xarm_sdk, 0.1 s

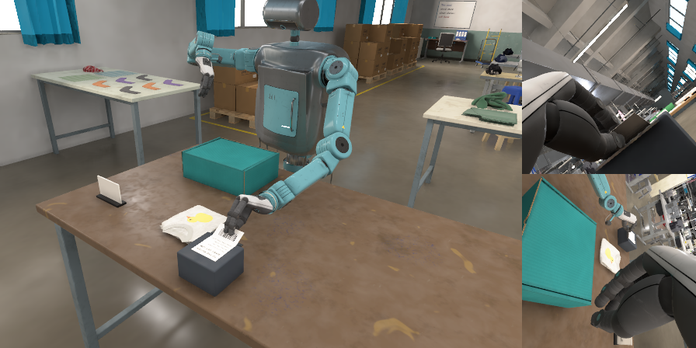R 392 -192 1092, 30 -10 -95, 32 95 0, 5, tips 15 37 125, 21 57 126, 4 57 126. L 727 417 891, 83 20 -52, -50 -12 -86, 0, tips 15 -41 124, 21 -52 125, 4 -52 125. Base. Camera 1191 1013 1395, -63 -66 -42, -74 68 3
right.set_servo_cartesian([392.2, -191.8, 1092.2, 179.9, 18.2, 161.2])
right.set_gripper_position(45)
right.move_thumb(14.8, 36.5, 124.8)
right.move_index(21.2, 56.6, 125.7)
right.move_middle(4.5, 56.6, 125.5)
left.set_servo_cartesian([726.6, 416.7, 890.8, -121.1, 0.0, -76.2])
left.set_gripper_position(0)
left.move_thumb(15.4, -41.3, 123.7)
left.move_index(20.8, -51.8, 125.3)
left.move_middle(4.0, -52.2, 125.5)
base.move(0.0, 0.0, 0.0)

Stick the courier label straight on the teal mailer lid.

right.set_servo_cartesian([392.4, -191.8, 1092.2, 179.9, 18.2, 161.2])
right.set_gripper_position(46)
right.move_thumb(14.5, 36.0, 124.8)
right.move_index(21.4, 56.5, 125.0)
left.set_servo_cartesian([730.4, 417.6, 900.4, -122.7, -0.1, -76.2])
left.move_thumb(17.2, -54.0, 118.9)
left.move_index(20.0, -42.3, 121.3)
left.move_middle(4.7, -46.8, 122.2)
